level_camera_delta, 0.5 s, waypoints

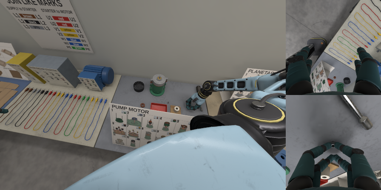R 351 664 322, -21 97 -12, 50 0 -87, 4, tips 18 -11 130, 19 9 130, -19 6 130, -19 -4 131. L -495 331 76, 0 100 0, -44 0 90, 112, tips 19 66 131, 19 -66 131, -19 -66 131, -19 66 131. Base. Head -26 57. Camera 685, 0 84 54, 100 0 0

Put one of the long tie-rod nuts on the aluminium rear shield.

R493456504500480500496t500518490i500471482m500472481r500528480 L500500500500500500500 B500500500 E501500
